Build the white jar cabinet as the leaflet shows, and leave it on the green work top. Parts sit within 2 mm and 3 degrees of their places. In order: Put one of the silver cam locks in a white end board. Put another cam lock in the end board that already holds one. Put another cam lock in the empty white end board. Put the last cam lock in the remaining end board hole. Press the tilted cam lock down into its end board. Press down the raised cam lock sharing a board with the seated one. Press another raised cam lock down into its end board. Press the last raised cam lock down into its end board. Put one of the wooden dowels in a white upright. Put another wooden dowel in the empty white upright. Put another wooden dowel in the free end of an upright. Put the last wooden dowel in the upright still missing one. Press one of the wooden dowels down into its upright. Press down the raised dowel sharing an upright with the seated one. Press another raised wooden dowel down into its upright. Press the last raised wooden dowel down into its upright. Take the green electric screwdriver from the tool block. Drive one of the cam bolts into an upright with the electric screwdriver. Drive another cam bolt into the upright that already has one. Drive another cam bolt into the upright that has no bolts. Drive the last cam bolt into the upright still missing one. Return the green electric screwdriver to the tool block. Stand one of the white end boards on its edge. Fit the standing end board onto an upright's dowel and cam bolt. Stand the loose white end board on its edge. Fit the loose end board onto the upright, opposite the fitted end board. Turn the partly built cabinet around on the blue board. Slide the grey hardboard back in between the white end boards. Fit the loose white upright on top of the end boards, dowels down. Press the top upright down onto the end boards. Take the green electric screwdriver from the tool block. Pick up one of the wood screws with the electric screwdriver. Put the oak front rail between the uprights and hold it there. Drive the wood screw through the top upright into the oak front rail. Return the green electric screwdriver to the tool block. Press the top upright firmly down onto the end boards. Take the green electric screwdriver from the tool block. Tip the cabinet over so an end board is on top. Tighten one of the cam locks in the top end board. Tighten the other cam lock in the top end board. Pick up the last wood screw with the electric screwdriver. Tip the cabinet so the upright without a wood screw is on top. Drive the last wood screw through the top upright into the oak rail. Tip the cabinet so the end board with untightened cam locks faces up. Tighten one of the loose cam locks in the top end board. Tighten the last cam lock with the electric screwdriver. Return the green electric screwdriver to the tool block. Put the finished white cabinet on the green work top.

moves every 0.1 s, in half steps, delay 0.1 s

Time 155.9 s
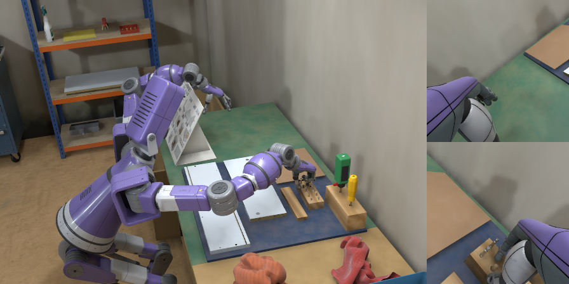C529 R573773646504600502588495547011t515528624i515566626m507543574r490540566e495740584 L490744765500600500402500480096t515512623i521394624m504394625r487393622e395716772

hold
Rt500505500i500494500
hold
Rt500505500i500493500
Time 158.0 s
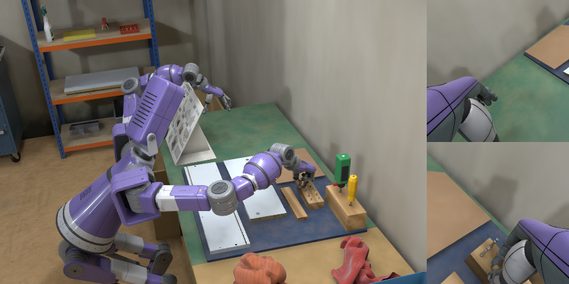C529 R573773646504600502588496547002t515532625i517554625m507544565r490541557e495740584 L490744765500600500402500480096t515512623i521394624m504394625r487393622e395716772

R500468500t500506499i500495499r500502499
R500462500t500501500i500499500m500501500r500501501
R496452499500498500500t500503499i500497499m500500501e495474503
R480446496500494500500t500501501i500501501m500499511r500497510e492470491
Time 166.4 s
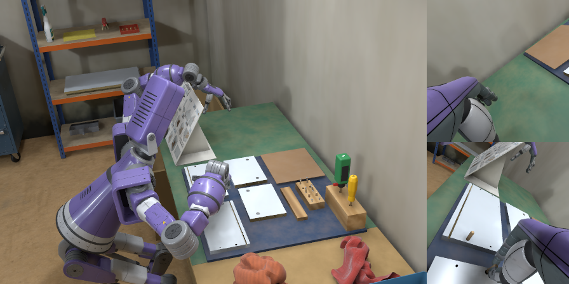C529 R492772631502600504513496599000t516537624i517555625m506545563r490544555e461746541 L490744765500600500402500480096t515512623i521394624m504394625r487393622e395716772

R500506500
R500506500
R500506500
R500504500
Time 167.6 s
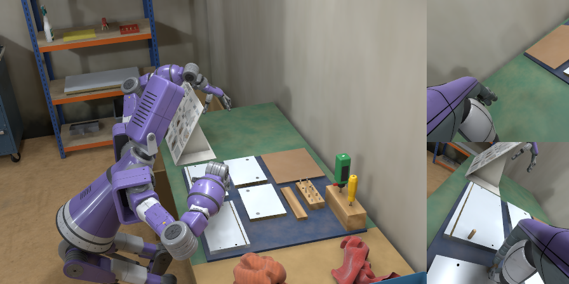C529 R492774631502600504513496599000t516535624i517557626m506545563r490544555e461747540 L490744765500600500402500480096t515512623i521394624m504394625r487393622e395716772

Rt500495500i499506500m500500502r500499502
Rt500496500m500499505r500498506
Rt500498500m500497506r500497506
Rm500499507r500498507
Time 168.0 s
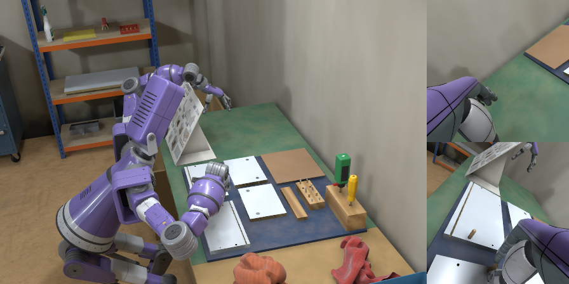C529 R492774631502600504513496599007t515531624i516562626m507544566r490542559e461747540 L490744765500600500402500480096t515512623i521394624m504394625r487393622e395716772

R500496500r500499505
R500480500m500501504
R503460500500502500500t499498500i499502499r500500502e509482505
R510444500500506500500m500500502e514478509
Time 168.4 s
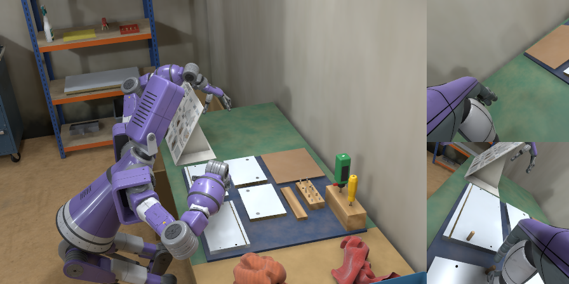C529 R492771631502600504513496599007t515531624i516563626m507543572r490540565e461747541 L490744765500600500402500480096t515512623i521394624m504394625r487393622e395716772

R520440501500512500500t500498500m500500502e515478513
R537460499500524500500
R552486499500532500500
R560498500500536500500
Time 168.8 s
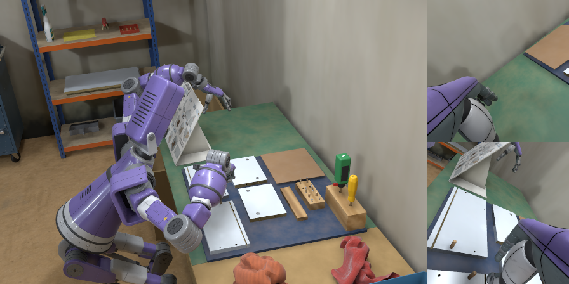C529 R497761631502600504525496597010t515529624i515565625m507543574r490540566e464742543 L490744765500600500402500480096t515512623i521394624m504394625r487393622e395716772

R560500500500538500500
R561500499501538498500
R561500499501538498500
R560500500501538498500
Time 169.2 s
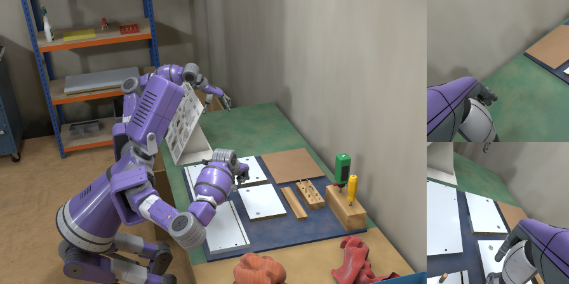C529 R510761631503600503550496586010t515529624i515565625m507543574r490540566e467742545 L490744765500600500402500480096t515512623i521394624m504394625r487393622e395716772

R560500500498538499500
R560500500498538499500e519488518
R561500499501538498500e519486521
R561500499501538498500
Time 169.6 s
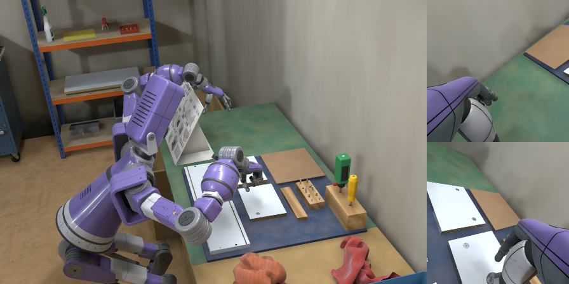C529 R523761631503600502572496570010t515529624i515565625m507543574r490540566e472740549 L490744765500600500402500480096t515512623i521394624m504394625r487393622e395716772

R558502499500538500500
R557498500498536499500
R560500500500536497500
R560500500501538498500
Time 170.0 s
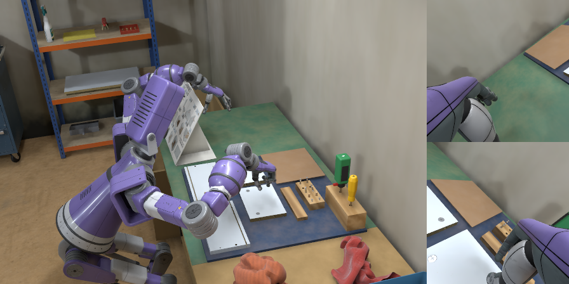C529 R535761630504600501588496548010t515529624i515565625m507543574r490540566e477738554 L490744765500600500402500480096t515512623i521394624m504394625r487393622e395716772

R558502499500538500500
R558500499498536499500e526486537
R560500500498536499500e525484539
R560500500500538497500
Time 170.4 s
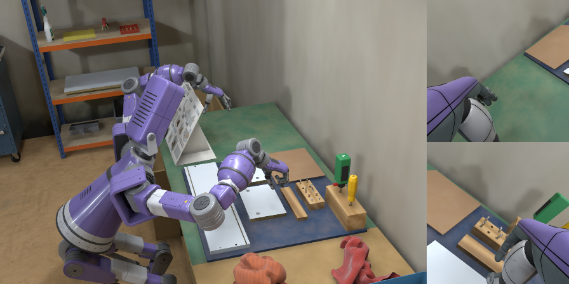C529 R548761630504600500597496522010t515529624i515565625m507543574r490540566e483737562 L490744765500600500402500480096t515512623i521394624m504394625r487393622e395716772

R560500500501538498500
R560500500501536498500
R558500499500536500500
R558500499498538499500
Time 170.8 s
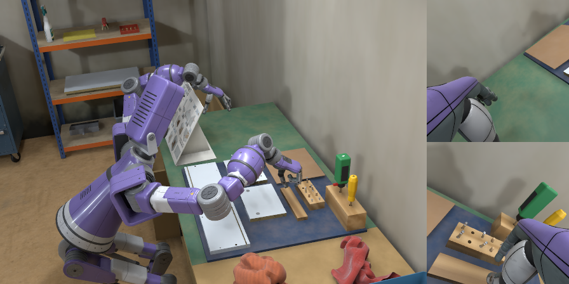C529 R560761630505600500600495496010t515529624i515565625m507543574r490540566e488734571 L490744765500600500402500480096t515512623i521394624m504394625r487393622e395716772

R560502500498538499500
R557512500498534499500
R548524501501528498500e518502551
R534538500500520497500e513510534
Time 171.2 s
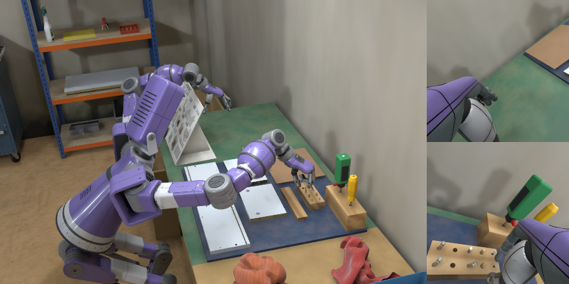C529 R571762630504600498596496472010t515529624i515565625m507543574r490540566e494733584 L490744765500600500402500480096t515512623i521394624m504394625r487393622e395716772

R520540498500510497500e508514515
R508528499498504499500
hold
R499502502500500500500
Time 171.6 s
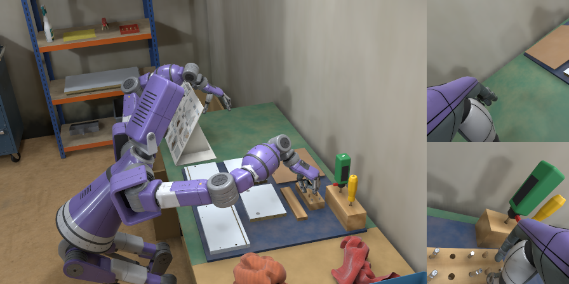C529 R576769630505600498593495463010t515529624i515565625m507543574r490540566e496735589 L490744764500600500402500480096t515512623i521394624m504394625r487393622e395716772

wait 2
R500500500
R502508501
R500518503
R500520503
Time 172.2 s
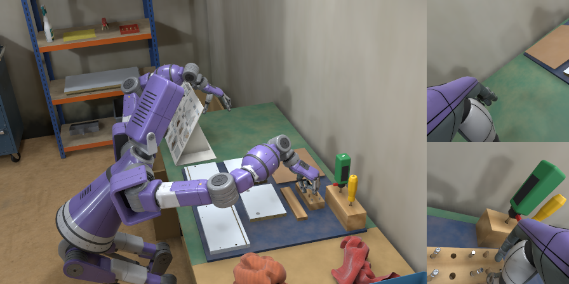C529 R576770630505600498593495463010t515529624i515565625m507543574r490540566e496736589 L490744765500600500402500480096t515512623i521394624m504394625r487393622e395716772

R500516500
R500510500
hold
hold
